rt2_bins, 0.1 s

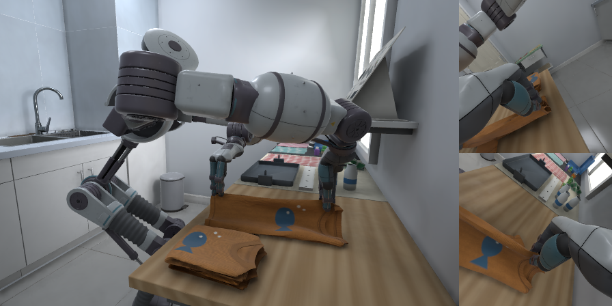R 703 -468 83, -4 -16 -99, 28 94 -17, 0, tips 21 44 154, 30 63 155, 7 64 154. L 390 -372 84, -10 -33 -94, 27 90 -34, 0, tips 20 -48 153, 30 -62 155, 7 -63 154. Base. Camera 430 -1160 358, 0 98 -19, 100 1 1

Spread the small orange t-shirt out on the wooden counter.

0 128 129 127 126 128 128 255 128 128 128 128 128 128 128 128 128 129 129 127 127 129 128 255 128 128 128 128 128 128 128 128 128 128 128 128
